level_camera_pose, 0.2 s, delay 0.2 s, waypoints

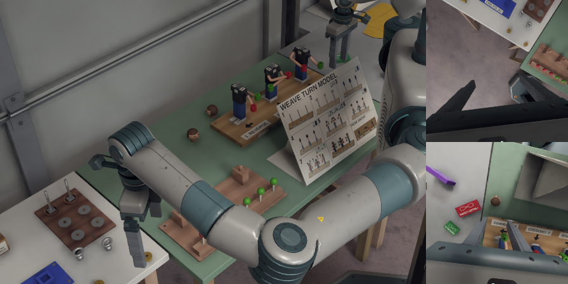R 398 1210 1848, 0 100 1, -69 0 -72, 57. L -185 977 843, 0 100 0, 17 0 99, 128. Base. Camera 1357, -3 65 76, 100 5 0
R599803712500600501431500428057 L454744461500600500517500599128 B500500500

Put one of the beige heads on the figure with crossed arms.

R610816707499600501427500432057
